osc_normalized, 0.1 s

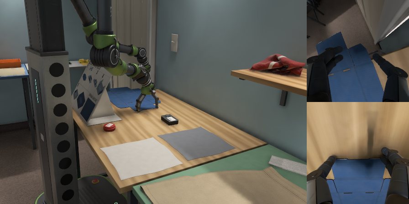R 408 -90 16, 0 0 -100, -99 14 0, 110, tips 0 -64 146, 12 63 147, -12 63 147. L 627 296 74, 0 46 -89, 75 -59 -31, 72, tips 0 45 146, 12 -44 147, -12 -44 147. Base. Camera -481 -1243 537, 60 74 -32, 78 -62 3

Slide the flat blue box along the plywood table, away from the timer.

[0.017, 0.030, 0.000, 0.000, 0.000, 0.000, -0.75, 0.000, 0.000, 0.000, 0.000, 0.000, 0.000, 0.000, 0.000, 0.000, 0.000, 0.000, 0.000, 0.000, 0.000, 0.000, -0.14, 0.000, 0.000, 0.000, 0.000, 0.000, 0.000, 0.000, 0.000, 0.000, 0.000, 0.000, 0.000]
